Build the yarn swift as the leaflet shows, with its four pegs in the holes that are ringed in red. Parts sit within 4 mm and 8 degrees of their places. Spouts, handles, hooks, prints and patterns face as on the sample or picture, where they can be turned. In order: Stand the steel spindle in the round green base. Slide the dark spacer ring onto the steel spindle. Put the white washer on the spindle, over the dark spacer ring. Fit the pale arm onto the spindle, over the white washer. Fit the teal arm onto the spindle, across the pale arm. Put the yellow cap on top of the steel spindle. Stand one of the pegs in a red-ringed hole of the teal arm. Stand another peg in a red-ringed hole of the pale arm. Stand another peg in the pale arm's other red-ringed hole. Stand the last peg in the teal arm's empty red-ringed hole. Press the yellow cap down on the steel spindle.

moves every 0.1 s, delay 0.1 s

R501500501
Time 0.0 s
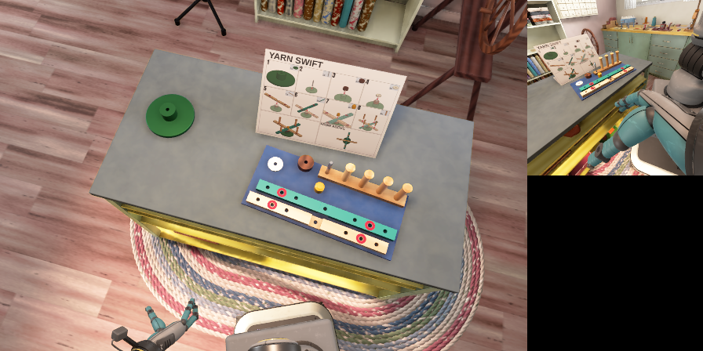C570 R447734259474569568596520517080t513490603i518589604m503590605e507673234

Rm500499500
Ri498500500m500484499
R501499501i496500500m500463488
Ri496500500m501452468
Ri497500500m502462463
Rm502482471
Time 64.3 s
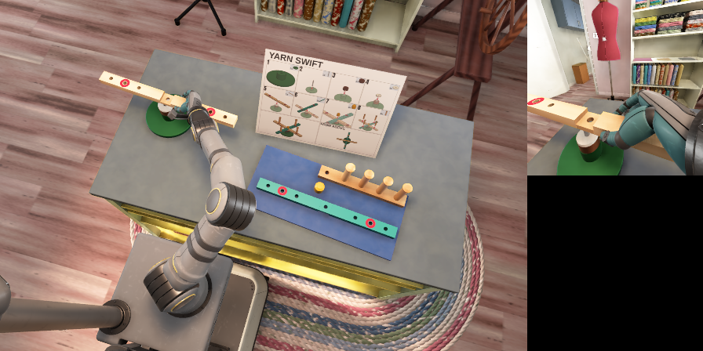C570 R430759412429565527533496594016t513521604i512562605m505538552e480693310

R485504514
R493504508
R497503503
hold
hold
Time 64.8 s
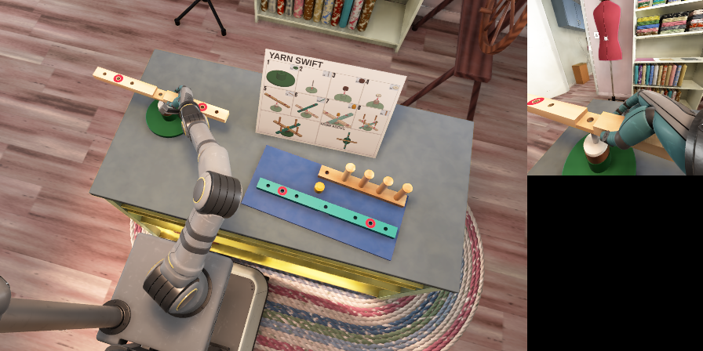C570 R426761415430565528533495594016t513521604i512562605m505538552e476693314

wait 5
R501501500500500499500
R501503499501500498500
R500506499501500497500
R500507499501500497500e487495503
R500509499500500497500e489497504
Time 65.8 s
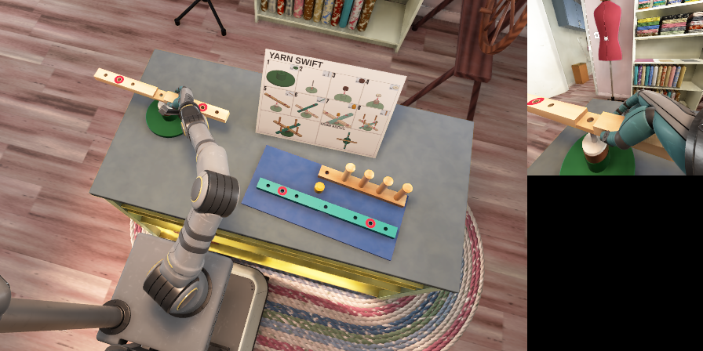C570 R426763415431567528533494594016t513521604i512562605m505538552e473692315

R501510500
R501514500
R501518500
R500520500
R500520499500500501500
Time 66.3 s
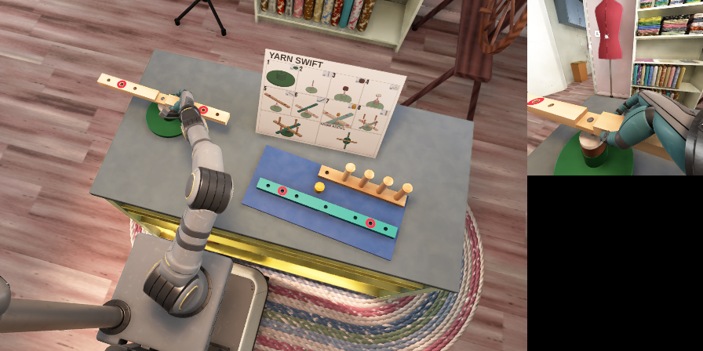C570 R426768415433569528533493594016t513521604i512562605m505538552e471694317

R501515499501500501500t503528489
R501510499501500502500
hold
hold
hold
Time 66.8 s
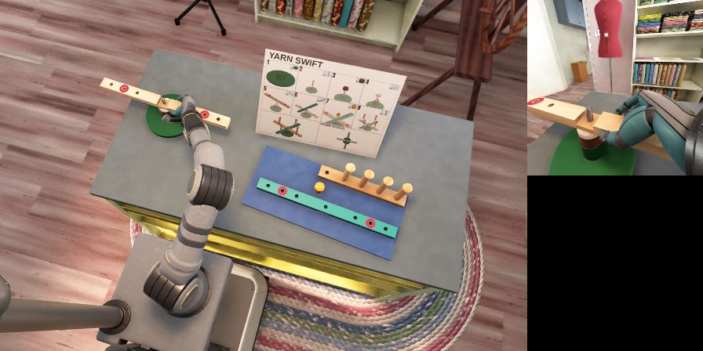C570 R426774415432567529533493594016t512521604i512562605m505538552e472696319

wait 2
R500500500499500499500t501515496i503485497
R500499500499500498500t500499500i500499500
R500499500498500495500i500501500
R500498500498501493500t500499500i499501500
R500498500497501491500t500499500i500502500
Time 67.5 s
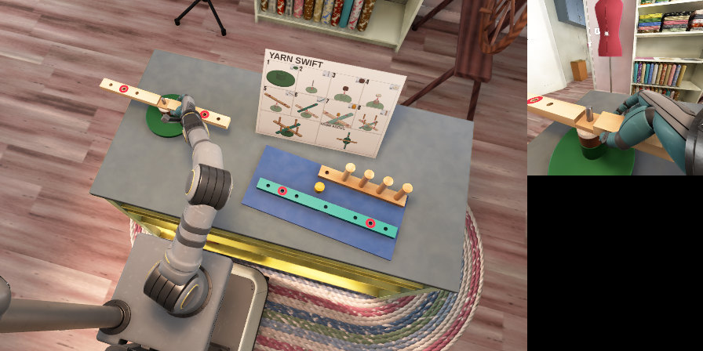C570 R426774415435571528533493594020t513518604i512564605m505538552e469695319

R499497500496501491500t500498500i500502500
R501493500497501493500t500490500i500508500m500499504
R503488499t500491500i501507500m500498506
R506480498t500494500i501504500m500499507
R508475497500500499500i501499500m500500505
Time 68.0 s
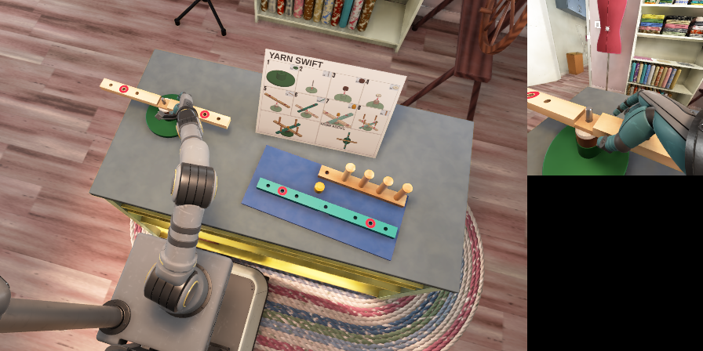C570 R426771415442577526533493594030t512511605i512571605m505536557e463691318

R508475497m500500504
R506480498i500498500m500500503
R504487499
hold
hold
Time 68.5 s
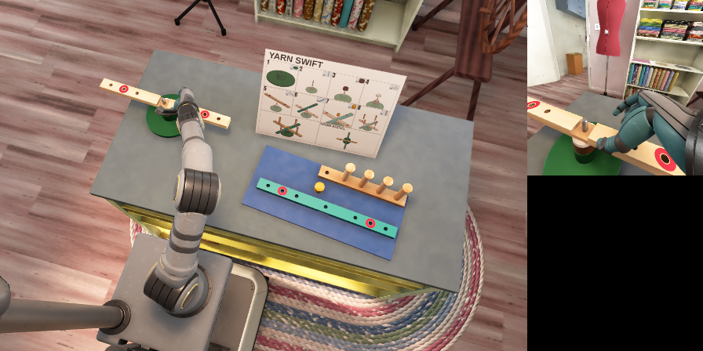C570 R429763414442577526533493594030t512510604i513569605m505536562e466687314

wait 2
R502500498500501500500
R503500497500503500500
R504499495500505500500
R505499494500506501500
R506498494500506501500
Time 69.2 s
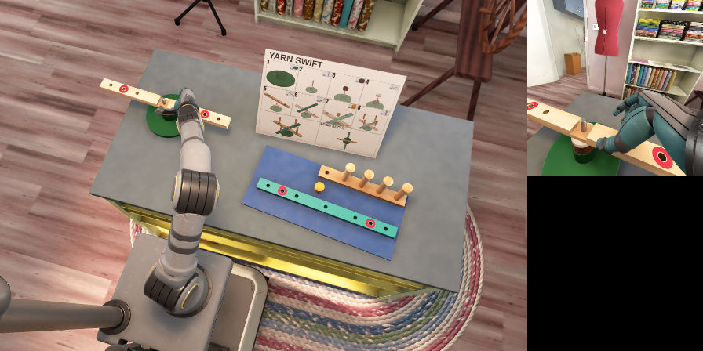C570 R430763413443577528536493593030t512510604i512569605m505536562e463685312

R506498495500505500500
R504499497500503500500
hold
R502500499
hold
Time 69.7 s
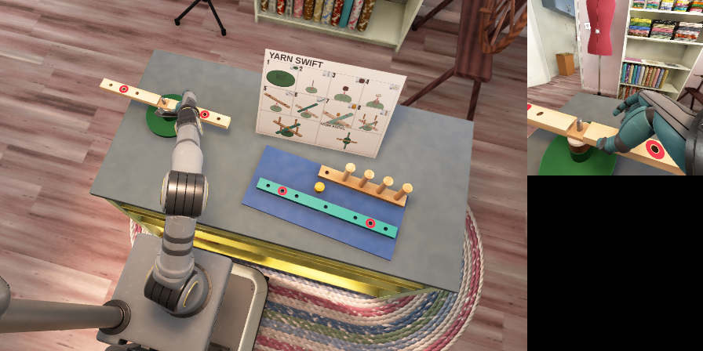C570 R431763412444577531541493591030t512510604i512569605m505536562e461683311

hold
hold
R502499499500502500500
R504499497500504500500
R508499492500508500500
R512499488500512500500
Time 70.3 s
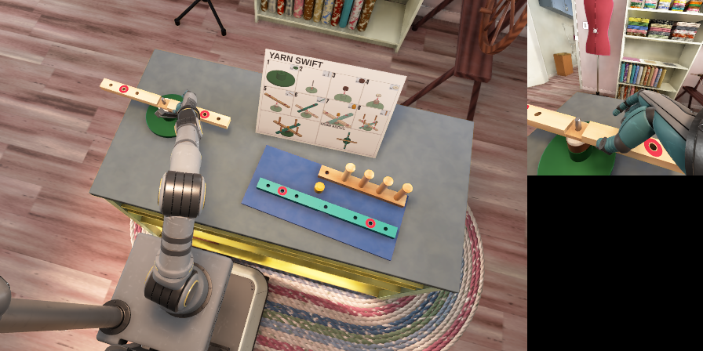C570 R432763411445577533545493589030t512510604i512569605m505536562e458682310

R517499484500517500500
R520498481500522501500
R523498479500524501500
R525499477500526501500
R526500477501526500500
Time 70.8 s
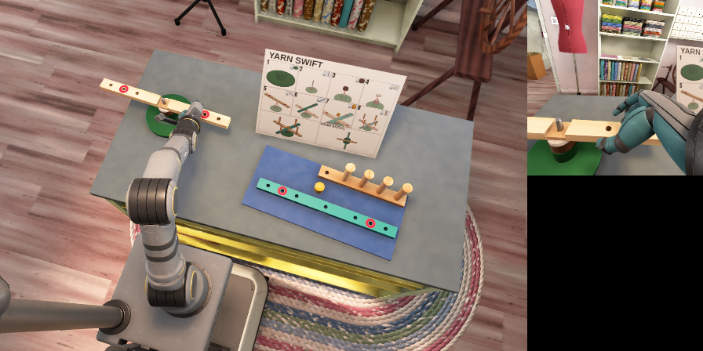C570 R440763404456576547568494573030t512510604i512569605m505536562e444677304

R526501477500527500500
R526502477500526500500
R526503478500526500500
R527504478500526500500e477501493
R527505478500526500500e480502495
